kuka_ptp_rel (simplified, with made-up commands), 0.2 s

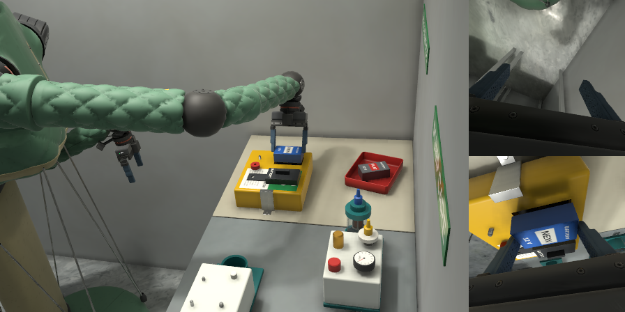R joints 81 13 -101 68 -99 103 -11, 861 -38 912, -19 -45 -88, 92 -38 0, 89. L joints -28 7 -14 144 2 -107 7, 328 157 808, 12 -9 -99, 18 98 -6, 110. Torso joints 777. Camera 613 -1439 1774, 4 85 -52, 99 -12 -12

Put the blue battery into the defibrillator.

R: PTP_REL {A1 -0.12, A2 0.10, A3 -0.07, A4 0.05, A5 -0.09, A6 -0.14, A7 0.00}
R: GRIP(79.4)
